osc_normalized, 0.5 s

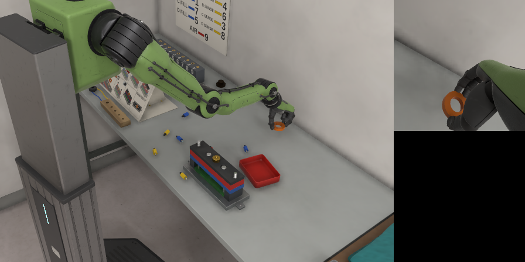R 673 -288 72, -1 0 -100, 95 -31 -1, 43, tips 15 18 124, 24 77 125, 6 76 125, -10 42 56. Base. Camera -576 -999 1085, 59 54 -60, 68 -73 2

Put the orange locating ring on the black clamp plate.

[-0.264, 0.012, 0.219, -0.005, -0.001, -0.054, 0.41, 0.000, 0.000, 0.000, 0.000, 0.000, 0.000, 0.000, 0.000, 0.000, 0.000, 0.000, 0.000, 0.000, 0.000, 0.000]
